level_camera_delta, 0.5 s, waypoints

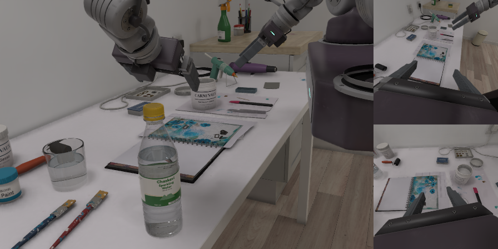R 158 198 1087, -66 68 30, 31 -12 94, 66. L -50 166 725, 19 58 79, 94 14 -32, 110. Camera 425, -2 35 94, 100 5 0

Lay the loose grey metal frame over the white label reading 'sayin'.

R418664425482474478471 L499500500500500500500
